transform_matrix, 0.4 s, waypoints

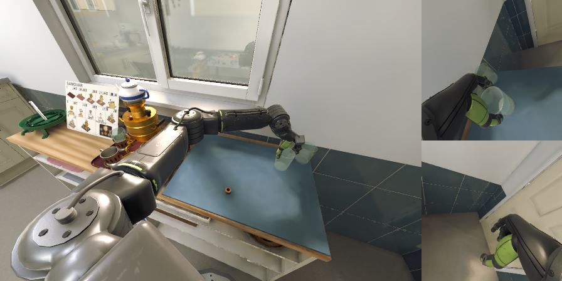R 341 -442 302, -1 -1 -100, 88 -48 0, 38, tips 15 10 124, 15 84 125, 6 43 74, -10 40 66, -22 39 60. L 636 55 106, 0 0 -100, -82 58 0, 60, tips 15 -10 125, 24 -85 126, 6 -86 125, -10 -43 56, -22 -42 51. Base. Head 37 40. Camera 90 48 554, 61 46 -64, 60 -80 0
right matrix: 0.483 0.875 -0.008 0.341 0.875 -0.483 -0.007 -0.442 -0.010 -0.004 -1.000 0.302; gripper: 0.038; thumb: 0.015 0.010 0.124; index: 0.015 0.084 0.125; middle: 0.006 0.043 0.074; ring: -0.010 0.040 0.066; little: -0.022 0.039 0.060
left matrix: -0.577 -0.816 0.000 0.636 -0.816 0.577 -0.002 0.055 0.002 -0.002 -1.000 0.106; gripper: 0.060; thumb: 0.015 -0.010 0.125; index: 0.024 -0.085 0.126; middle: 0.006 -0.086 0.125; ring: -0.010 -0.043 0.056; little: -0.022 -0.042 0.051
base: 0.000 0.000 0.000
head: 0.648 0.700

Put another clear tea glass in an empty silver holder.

right matrix: 0.483 0.875 -0.008 0.341 0.875 -0.483 -0.008 -0.441 -0.010 -0.003 -1.000 0.303; thumb: 0.015 0.011 0.124; index: 0.015 0.083 0.125; middle: 0.006 0.043 0.075; little: -0.021 0.039 0.060
left matrix: -0.242 -0.970 -0.006 0.535 -0.970 0.242 -0.001 0.179 0.002 0.005 -1.000 0.148; gripper: 0.046; thumb: 0.016 -0.040 0.120; index: 0.023 -0.069 0.124; middle: 0.006 -0.070 0.122
